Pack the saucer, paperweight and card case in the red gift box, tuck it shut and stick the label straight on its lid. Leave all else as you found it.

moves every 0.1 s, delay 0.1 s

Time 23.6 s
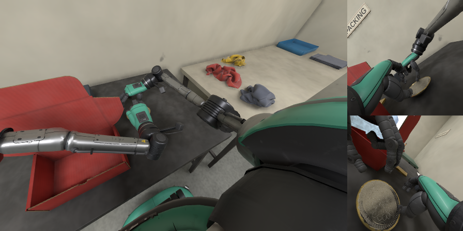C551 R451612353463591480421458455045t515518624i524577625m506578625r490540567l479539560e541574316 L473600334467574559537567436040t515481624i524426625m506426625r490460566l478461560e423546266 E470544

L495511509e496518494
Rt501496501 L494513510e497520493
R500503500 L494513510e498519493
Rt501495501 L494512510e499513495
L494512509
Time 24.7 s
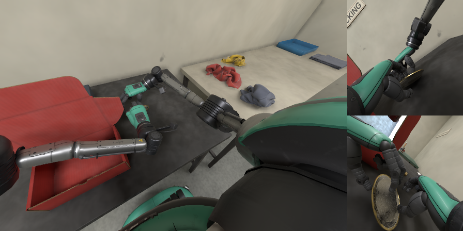C551 R451612354463591480421458455045t515518624i524577625m506578625r490540567l479539560e541574316 L469609341467574559537567436039t515480624i524426625m506427625r490460566l478461560e422556263 E470544

Rt500492500 Li500505500
Rt501492501 Lt500496500i500505500m501505500
Lt500496500i500505500m501505500
Li500505500m500505500
Rt500492501 Lt500496500i500505500m500505500
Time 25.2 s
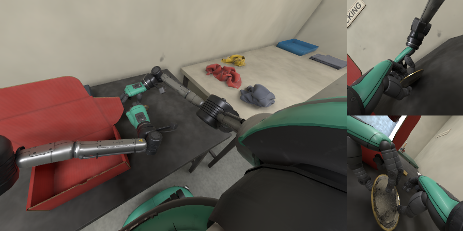C551 R451612354463591480421458455046t515517624i524577625m506578625r490540567l479539560e541574316 L469609341467574559537567436023t515473624i524435626m506436625r490460566l478461560e422556263 E470544

Lt500496500i500505500m500505500
Rt500491500 Lt500496500i500505500m500505500
Lt500496500i500506500m500505500
Lt500496500i500506500m500505500
Lt500496500i500506500m500505500
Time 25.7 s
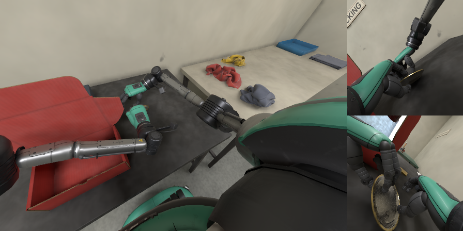C551 R451612354463591480421458455046t515517624i524577625m506578625r490540567l479539560e541574316 L469609341467574559537567436010t515468624i524442626m506442625r490460566l478461560e422556263 E470544

Rt500491500 Lt500496500i500501500m500505500
Lt500498500m500506500
Lt501487496i498508497m499506497r500500499l500500499
Rt501490501 Lt503474489i497515494m499512493r500500497l501500497
R501502500 Lt505464481i496519491m498516488
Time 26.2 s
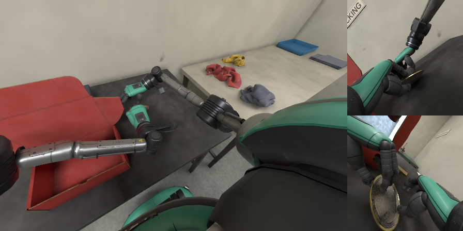C551 R451612354463591480421458455047t515516624i524577625m506578625r490540567l479539560e541574316 L469609341467574559537567436004t515465624i523446625m507446626r490460565l479461559e422556263 E470544

R500494502 Lr500500497l501499497
R499485504 L500500500t504465482i495519492m497518489r500500497l501499497
R498478504t500498500 L500496500i495518492r500500497
R498477503t499506499 L500490500r500500497l500500498
R499485502t499508499 L500482499
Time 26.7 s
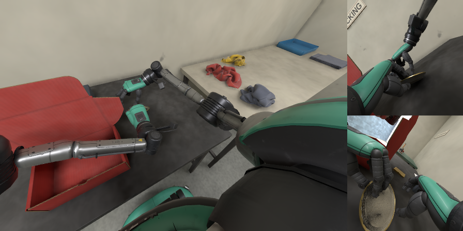C551 R450604355463591480421458455054t516509625i524577625m506578625r490540567l479539560e541571317 L469607341467574559537567436002t515464624i524447625m507446625r491460560l479460554e421555263 E470544

L500475500r500499497l500500498e494486502
Rt500503500 L500472500e494484502
L501472500499500500500e494485501
L506477498495504498500i496519491m497519489r499499498l500499499
L511485496490507496500
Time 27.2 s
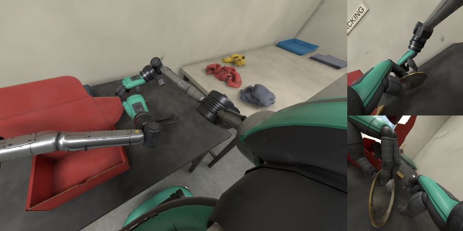C551 R450603355463591480421458455048t515515624i524577625m506578625r490540567l479539560e541571318 L470593340470576557536564432001t515462623i523446626m507445625r490459557l479460552e418547263 E470544

L513490495488509495500
L512494494488510495500t506468484m497520488r500498499l500499499
L512496492489512496500
L511496491489512497500e489489494
L510496491489512498500e489488494
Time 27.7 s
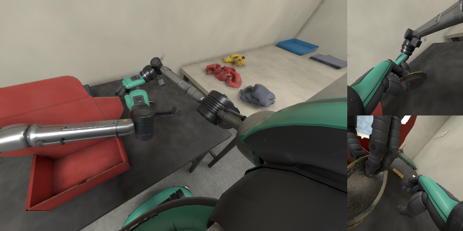C551 R450603355463591480421458455047t515516624i524577625m506578625r490540567l479539560e541571318 L477591336485589543525545414001t515462623i523446626m507446626r490457556l478458551e412543260 E470544

L509496490490513498500e488489493
L507497489491514498500e487491491
L506496488492515499500e487491490
L505496487493515500500e487490489
L503497486494515500500
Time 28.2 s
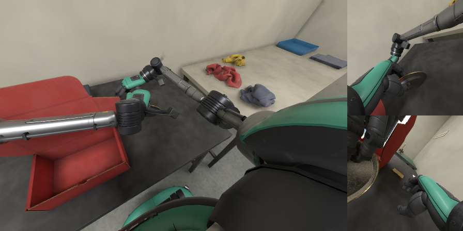C551 R450603355463591480421458455047t515516624i524577625m506578625r490540567l479539560e541571318 L481590329496595530501530405001t515462623i523446626m507446626r490457556l478458551e405537256 E470544

L501496485495516500500
L500497484496516500500
L498497483497516500500
L496497482498517500500
L494497481500517499500e483491477
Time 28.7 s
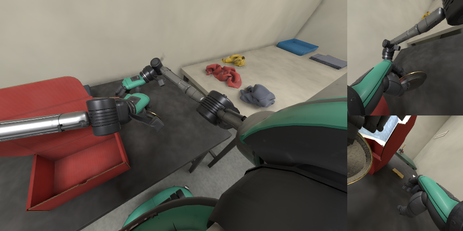C551 R450603355463591479421458455047t515516624i524577625m506578625r490540567l479539560e541571318 L481588320503597523471523407001t515462623i523446626m507446626r490457556l478458551e396534246 E470544

L493497481501516498500e483491475
L491497480501516498500
L490498479502516497500
L488498478502516496500
L487498478502516496500
